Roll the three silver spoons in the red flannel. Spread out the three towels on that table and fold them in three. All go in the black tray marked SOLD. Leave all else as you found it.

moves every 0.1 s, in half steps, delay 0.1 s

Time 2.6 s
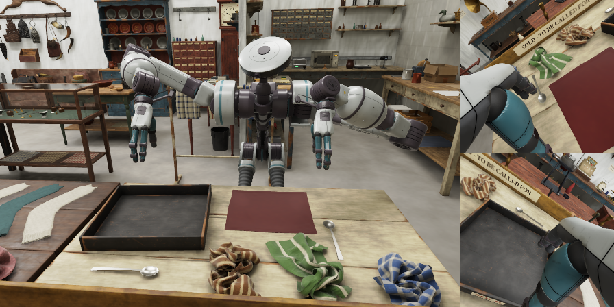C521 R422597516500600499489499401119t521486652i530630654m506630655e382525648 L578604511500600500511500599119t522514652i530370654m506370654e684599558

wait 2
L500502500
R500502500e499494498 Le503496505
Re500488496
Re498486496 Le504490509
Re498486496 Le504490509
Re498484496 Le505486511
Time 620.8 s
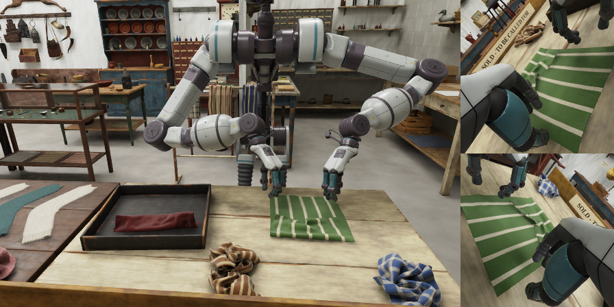C521 R535634507495600493544496410041t521527653i530589655m506588654e420604577 L592635500504600492562504578041t521473653i530412655m506411654e702544576

R511500519504528494500 L498500519505472506500
R511500517502524495500 L499500516504474505500
R510500515503522496500 L496500515504478505500
R509500514503518496500 L497500512502482504500
R505500511501514497500 L500500509502486504500
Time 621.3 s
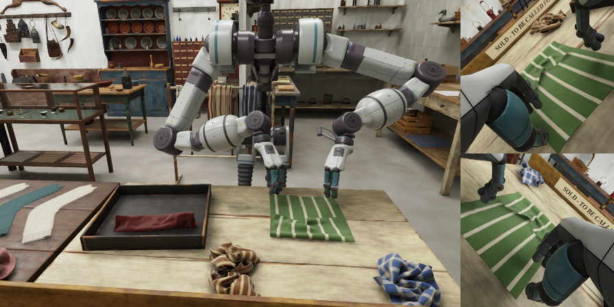C521 R538634512500600497520497402041t521527653i530589655m506588654e429612583 L591635505500600497541503591041t521473653i530412655m506411654e702546579

R503502507500508500500 L501500506501492502500
R501500502 L499500503
hold
hold
R502508499e496498497 L501508502
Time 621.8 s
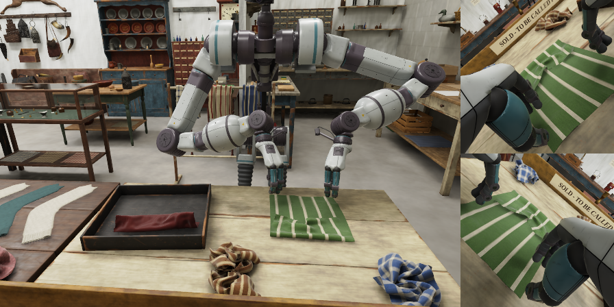C521 R539634513500600497515497401041t521527653i530589655m506588654e432614584 L591635506499600497536503593041t521473653i530412655m506411654e702547579

R503516501e497498499 L503516505
R504522500 L502524508
R504524500 L501524506
R503524501 L500524504
R502522499 L502522504
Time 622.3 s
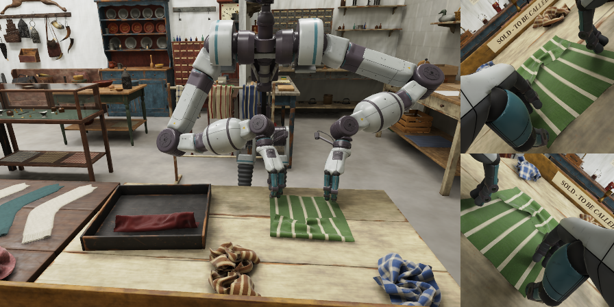C521 R540639513500600497516497401041t521527653i530589655m506588654e432614585 L591640508499600497536503593041t521473653i530412655m506411654e702549580

R502520499 L502520504
R500518500 L500516500
R501514502 L499512498
R500510500 L500510500
L500506500
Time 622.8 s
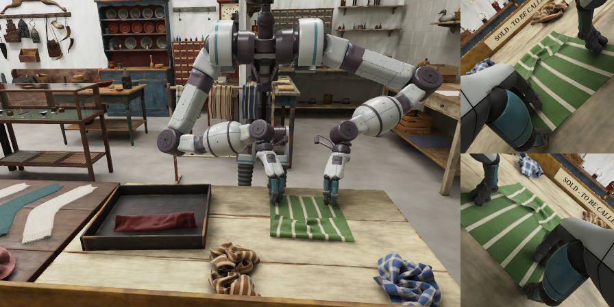C521 R540644513500600497516497401041t521527653i530589655m506588654e432615587 L592644508499600497536503593041t521473653i530412655m506411654e701551580

hold
Rt501501500
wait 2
Rt500503500i500496500m500497500 L499504498t501496500i500504500m500503500
R500502496t500504500i500495500m500496500 Lt501495500i500506500m500505500
Rt500504500i500495500m500496500 L499504494
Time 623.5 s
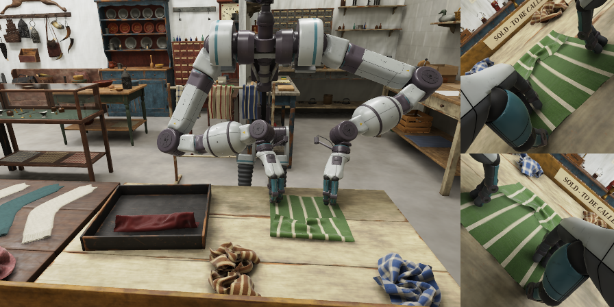C521 R540644513500600497516497401038t521528653i530587655m506587654e432615587 L591644508499600498536502593038t520472653i530414655m506413654e701552580

R501504493t500504500i500495500m500496500 L498504492t501494500i500506500m500505500
R500504491t500504500i500495500m500496500 L498504492i500506500m500505500
R500504491i500495500m500496500 L498504492t500494500i500506500m500505500
R500504491t500504500i500495500m500496500 L500504491t500494500i500506500m500505500
R500504491t500504500i500495500m500496500 L500504491t500493500i500506500m500505500e498498492
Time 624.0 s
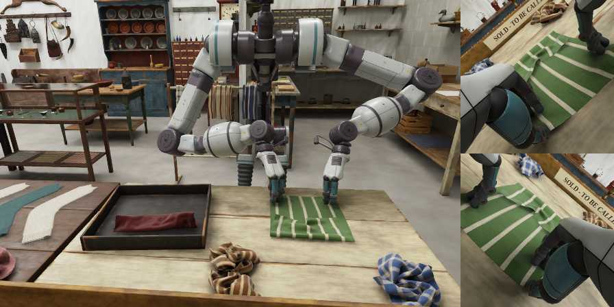C521 R540644512500600497516497401028t521532653i530580655m506581654e433615586 L591644507499600498536502593026t521468654i530422655m506420654e700553579

R500504491t501505500i500495500m500496500 L499504489t500493499i500506500m500505500
R501504493t501505500i500494500m500496500 L497504490t500493499i500506500m500505500
R501504493t501505500i500494500m500496500 L498504492t500493499i500506499m500505500
R501504493t500505500i500494500m500496500 L499504494i500507500m500505500
R499504494t500505500i500494500m500496500 L499504494t500495500i500506500m500505500
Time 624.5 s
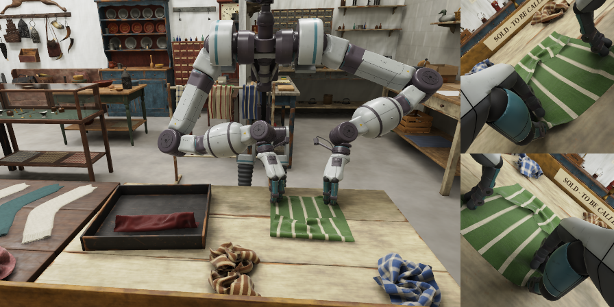C521 R541644510500600497516497401015t521538653i530571655m506575654e433615585 L590645505499600498536503593009t521460653i530432655m506428655e700553578

R500504496t500505500i500494500m500495500 Lt500495500i500506500m500505500
R500504496t500506500i500494500m500495500 L498504496t500494500i500505499m500505500
Rt500506500i500493499m500495500 Lt500493500m500505500
Rt500506500m500495500 Lt501492500m500505500
Rt500506500m500495500 Lt501491499m500505500
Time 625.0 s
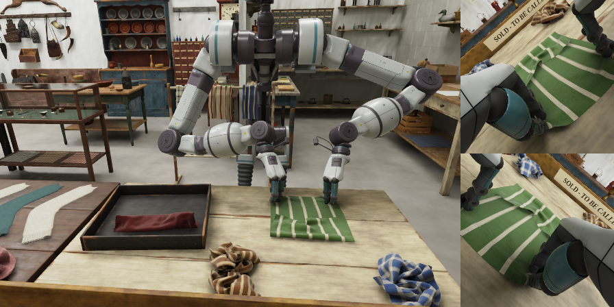C521 R541644509500600497516497401001t521544654i530563655m506568654e434615585 L590644505499600497536503593000t520456654i530438655m506435655e700553577

Rt500507500m500495500 Lt501490499
Rt500507500m500495500 L501506497t501489497i500505498m500503498
Rt501508499 Lt502480494i499511496m501506497
Rt501509497i499496498m500499499 Lt503472489i499516493m501509495
Rt502517494i499490496m500496498 Lt503470488i498517492
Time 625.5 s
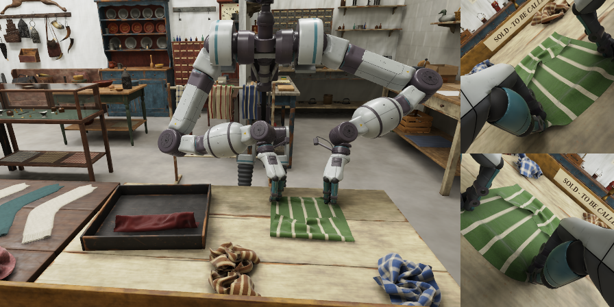C521 R541644509500600497516497401000t521549655i530562655m506561655e434615585 L590644504499600497536503593000t521453655i530438655m506437655e700553577

Rt503525490i499484493m501493496
Rt504526490i499482493 Li498513494m501509495
R499502498502500499500 L502506499502500499500
R500496496504500500500i495485493 L500500496504500500500
R499490489506500499500i493488494e501492479 L499492489506500499500t505477491i495510496
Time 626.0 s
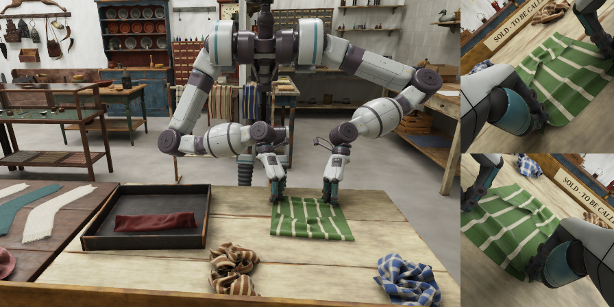C521 R540644509501600498515498401000t520554653i536557653m506561654e433615585 L590644504499600498536502593000t519447652i535445652m506436656e700553577

R498484483509500500500 L500486482511500499500i494508496
R497480479513500498500i498484493 L501482479513500498500
R499478480514500497500 L498478479513500498500i496511495
R498478479514500497500 L499476480513500500500
R499480480513500500500 L501478479513500500500i499513494
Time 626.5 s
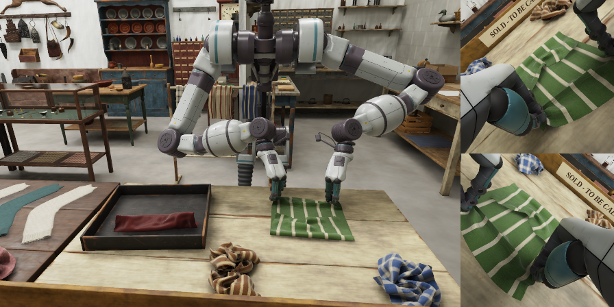C521 R540639504502600508516508402000t516554653i527561654m506563655e435613578 L590640500500600508536493593000t516444651i529442653m506435656e698553573

R498480481513500500500 L501480479513500498500i500514494
R498482483511500499500 L500484482512500497500
R500486487508500498500t505498500i503500500m500502499 L498486487508500498500i496511495
R499492494i503503500 L497492495504500500500t503505501i496493502m500501498
Rm499502500 Li496490502
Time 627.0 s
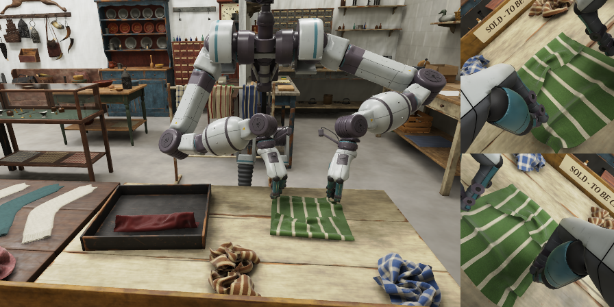C521 R540634500503598518516517403000t517553653i528562654m506564654e438612571 L590635496501598517536483592000t517443651i532445652m506435656e697552568

Rt504504499i501500499m499499500 L502500499t505504502i499492502
Rt503502499i501500500m500499500 Lt506498500i500496500m500504497
Lt505499500i501495501m500503498
Rt502501500 Lt505504501i502492502m500502499
Rt502501500 Lt504504501i502492502
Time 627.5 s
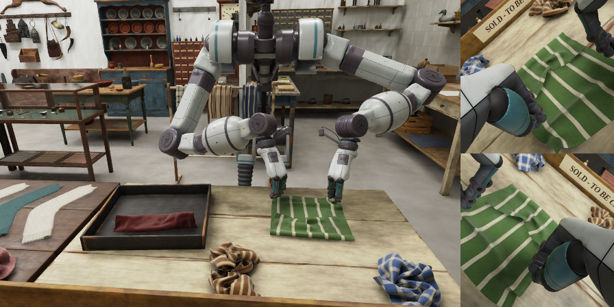C521 R540634501503598518516517403000t518553652i531564654m506565654e438611571 L590635495502598518536483592000t515445651i530443653m505433656e697552567

Lt504503501
hold
Lt503503501i502492502
Ri500500499
Ri500500499 Li502492502
Ri500501500 Lt502503500i502492502
Li503492502m500501499
hold
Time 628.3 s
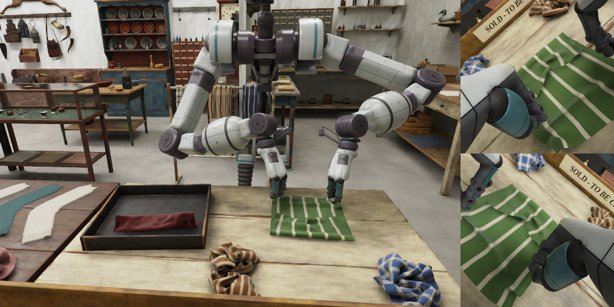C521 R540634501503598518516517403000t519552652i531565654m506565654e438611571 L590635495502598518536483592000t516446650i531443653m505433656e697552567

Rt501500499 Li503490503
R502500504496494500500t501493500i501506501m500506500 L499500503496506502500t501509502i504485504m499494500
R504502509490488498500t501481501i501518502m500513501 L497502508491512504500t500522502i503476504m499482501
R507502514487482495500t501476501i501521501m500526501 L497502512488518508500t501528502i501471502m500478501
R510502520483478493500t501478501i499521500m500520500 L498502514485522510500i499477500m501485499
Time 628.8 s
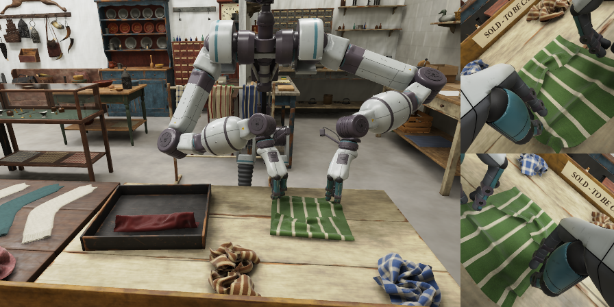C521 R540635501503599513522512403012t520542653i532576656m506573655e436611572 L589635496500599513542488590014t517459652i535427658m504423656e697551569

R510502520481476494500m500514499 L498500514482524509500t502512500i498483499m501489499
R510502520480476492500 L496502515481524511500t502504500i498494498m501495499
R507504519480474492500t500498500i499501499e456486528 L498504514481526511500t502501500i498499498
R508504521479474493500e455484526 L500504513481526511500i498501499
R507504519479476493500t501501500 L499504512483524511500i498501500
